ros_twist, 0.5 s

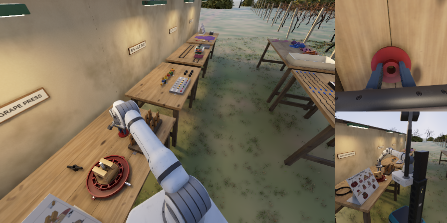R 754 90 22, 1 0 -100, 80 61 1, 31. Base. Camera -4 108 844, 64 -38 -67, -50 -86 0

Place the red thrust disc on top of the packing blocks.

twist: {linear: {x: -0.020, y: 0.011, z: 0.069}, angular: {x: 0.00, y: 0.00, z: 0.00}}
gripper: {position: 0.000}
cmd_vel: {linear: {x: 0.000, y: 0.000}, angular: {z: 0.000}}
